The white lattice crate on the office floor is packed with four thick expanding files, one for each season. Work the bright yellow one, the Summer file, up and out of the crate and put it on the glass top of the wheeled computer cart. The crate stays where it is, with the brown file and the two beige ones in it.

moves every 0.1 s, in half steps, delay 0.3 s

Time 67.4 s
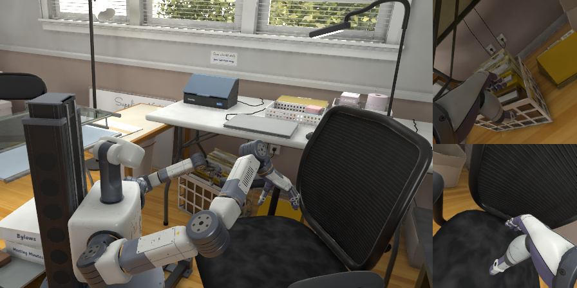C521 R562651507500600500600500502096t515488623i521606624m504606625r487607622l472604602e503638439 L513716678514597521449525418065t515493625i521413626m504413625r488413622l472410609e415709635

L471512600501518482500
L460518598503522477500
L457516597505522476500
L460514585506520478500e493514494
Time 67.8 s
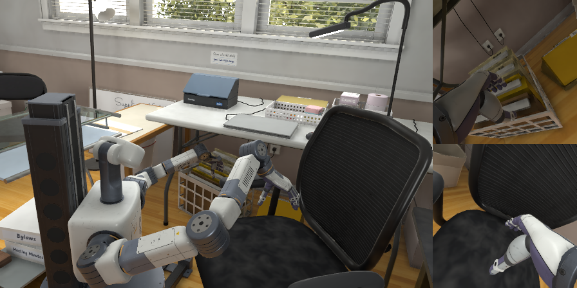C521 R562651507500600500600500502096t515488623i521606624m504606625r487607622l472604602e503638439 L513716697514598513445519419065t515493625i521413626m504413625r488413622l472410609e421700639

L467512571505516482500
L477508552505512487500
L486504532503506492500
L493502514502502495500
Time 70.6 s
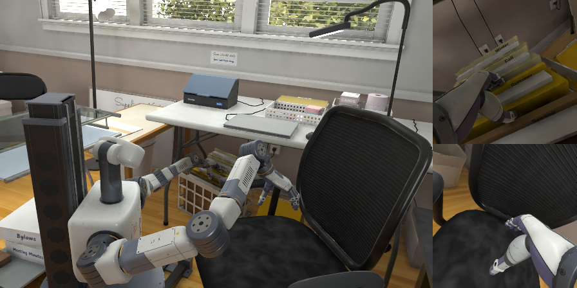C521 R562651507500600500600500502096t515488623i521606624m504606625r487607622l472604602e503638439 L512736727536592512435534432065t515493624i521413626m504413625r488413622l473409609e435703637

Lt500494500
Lt500499500i500504500m500505500r500505500l500499500
Lt500499500i500500499m499500500r500505500l500502501
Lt500490500i500504500m500502500l500503501
Lt501481499i500507500m500503500r500501500l500503501
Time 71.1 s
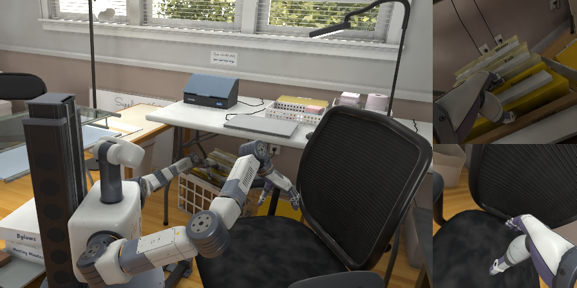C521 R562651507500600500600500502096t515488623i521606624m504606625r487607622l472604602e503638439 L512736727536593512435534432061t515491624i521415626m504417625r488416622l473409608e435703637

Lt501475497i500511500m500505499r500502500
Lm500505499
Li500511499m500507498l500503501
hold
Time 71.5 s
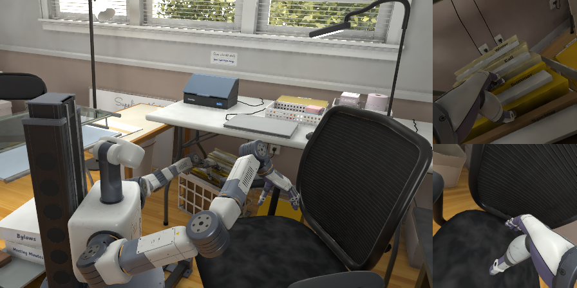C521 R562651507500600500600500502096t515488623i521606624m504606625r487607622l472604602e503638439 L512736727536593512435534432058t515490624i521416625m504418626r488418622l473409609e435703637

L500502500
L499494498501498497500m500506499
L497486493503498497500
L495472489506498493500
L493456483508500492500
L492446482508500492500
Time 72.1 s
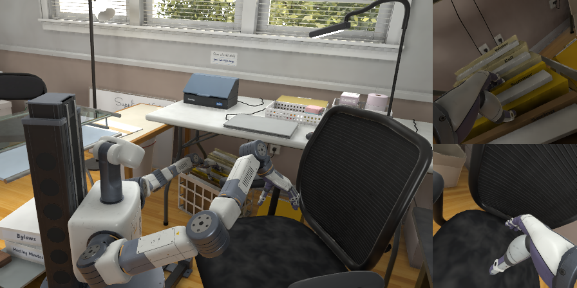C521 R562651507500600500600500502096t515488623i521606624m504606625r487607622l472604602e503638439 L512736727536593512435534432057t515490624i521417625m504418625r487418622l473410609e434703637

L490444478508500492500e455508498
L490448476509500490500t500477497r500503499l501500500e456516493
L485448471512500488500e457526490
L484448468514500487500e456532484
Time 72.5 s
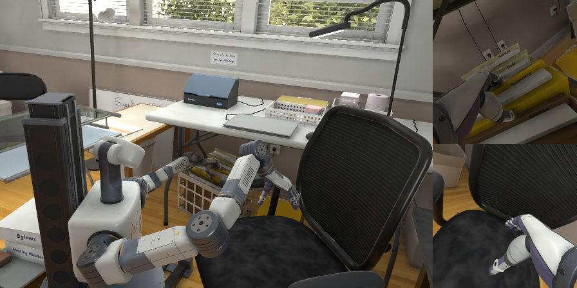C521 R562651507500600500600500502096t515488623i521606624m504606625r487607622l472604602e503638439 L511729724539591516437539433057t516489624i521418625m504419625r487418622l472411609e427705637

L483448466514500487500e462534482
L481448467514500487500
L480450465514500487500t499477497m501505499l499500500
L480450465516500487500
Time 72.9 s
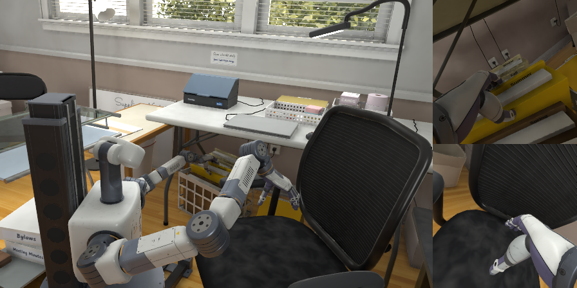C521 R562651507500600500600500502096t515488623i521606624m504606625r487607622l472604602e503638439 L508719719545586522440548436057t516489624i521418625m504419625r487418621l473411609e418709635

L480452465515500485500
L481458467517500484500
L479464468517500484500
L481474471515500485500
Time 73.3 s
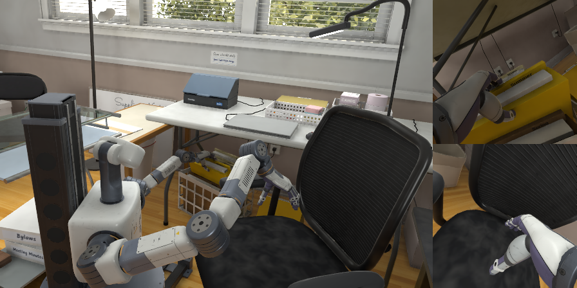C521 R562651507500600500600500502096t515488623i521606624m504606625r487607622l472604602e503638439 L505710712552580530444558441057t514490624i521418625m504419625r487418621l473410609e413716631

L482482473513500486500t501476496
L483490475513500486500
L483492475515500485500
L485494480512500488500
